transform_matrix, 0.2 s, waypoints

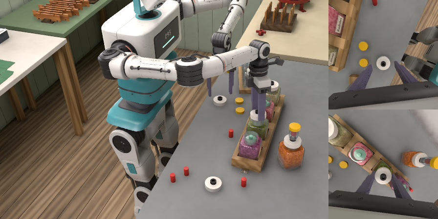R 528 -23 135, 9 -12 -99, 59 -80 15, 58. L 305 157 60, 0 0 -100, -84 -54 0, 82. Base. Camera 825 -1224 1096, -41 68 -61, 89 46 -8
right matrix: 0.805 0.586 0.090 0.528 0.593 -0.796 -0.118 -0.023 0.002 0.149 -0.989 0.135; gripper: 0.058
left matrix: 0.535 -0.845 0.005 0.305 -0.845 -0.535 -0.001 0.157 0.003 -0.004 -1.000 0.060; gripper: 0.082
base: 0.000 0.000 0.000

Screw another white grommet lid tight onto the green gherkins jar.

right matrix: 0.805 0.588 0.077 0.530 0.593 -0.798 -0.104 -0.026 0.001 0.130 -0.992 0.135; gripper: 0.048
